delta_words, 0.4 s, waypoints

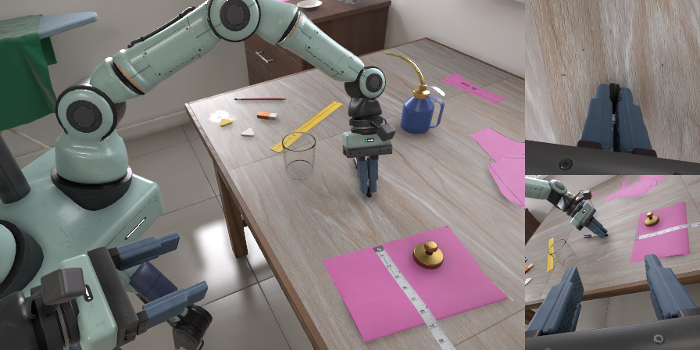R -131 364 273, 76 28 59, 53 27 -81, 64. L 184 570 619, 2 90 -43, -100 0 -4, 9. Camera 593, -6 64 77, 100 9 0

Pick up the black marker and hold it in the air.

R right 34 down 10 away 29 tipaway 1 cw 3 tipleft 5 close 24 L up 27 near 16 tipnear 4 ccw 13 tipleft 4 close 9
